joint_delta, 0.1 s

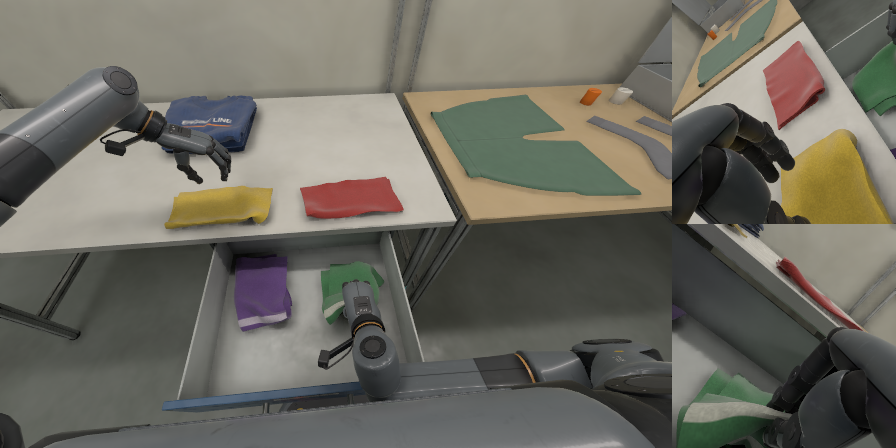R joints 13 48 -86 123 -42 -80 100, 361 -61 749, 35 1 -94, 94 0 35, 5, tips 16 32 124, 24 53 126, 6 54 126, -13 48 120. L joints 57 65 -46 80 113 -75 -58, 626 262 946, 0 -3 -100, -19 98 -3, 42, tips 17 -18 124, 26 -76 125, 6 -76 125, -15 -76 121. Torso joints 617. Base. Head -5 52. Camera 125 -6 1365, 61 -5 -79, -9 -100 0

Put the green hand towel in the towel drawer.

R499499499498498500501495t507546476i498472486m500483491r501496498 L500500500500500500500501t500500500i500500500r500499500 B500500500
